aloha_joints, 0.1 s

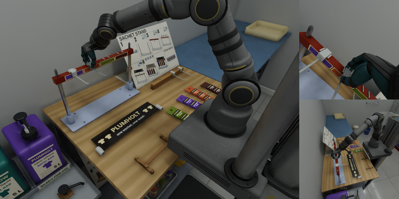R joints -26 26 -3 89 -31 28 48, 589 195 251, 10 3 -99, 99 -1 10, 23, tips 13 21 104, 18 57 105, 3 58 105. Torso joints 587. Base. Camera -43 551 628, 50 -59 -63, -74 -67 4
[-0.455, 0.457, -0.054, 1.550, -0.535, 0.487, 0.830, 0.29, 0.013, 0.021, 0.104, 0.018, 0.057, 0.105, 0.003, 0.058, 0.105, 0.587, 0.000, 0.000, 0.000]

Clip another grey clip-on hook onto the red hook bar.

[-0.455, 0.456, -0.052, 1.546, -0.532, 0.493, 0.827, 0.11, 0.013, 0.033, 0.101, 0.018, 0.050, 0.103, 0.003, 0.053, 0.104, 0.587, 0.000, 0.000, 0.000]
